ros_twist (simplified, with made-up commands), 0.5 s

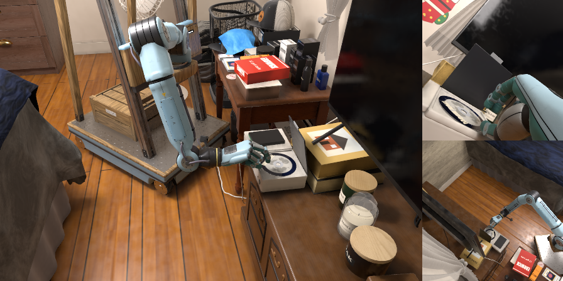R 872 -309 92, 64 49 -59, 47 35 81, 20, tips 15 29 124, 24 63 126, 6 64 125, -10 40 64, -21 39 59. Camera 1222 -1065 778, -48 65 -59, 81 59 0

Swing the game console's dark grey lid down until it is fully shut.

twist: {linear: {x: -0.012, y: -0.013, z: 0.065}, angular: {x: -0.14, y: 0.16, z: 0.06}}
gripper: {position: 0.036}
thumb: {thumb_x: 0.000, thumb_y: -0.008, thumb_z: 0.000}
index: {index_x: 0.000, index_y: 0.011, index_z: 0.000}
middle: {middle_x: 0.000, middle_y: 0.012, middle_z: 0.000}
ring: {ring_x: 0.000, ring_y: 0.000, ring_z: 0.003}
little: {little_x: 0.000, little_y: 0.000, little_z: 0.000}
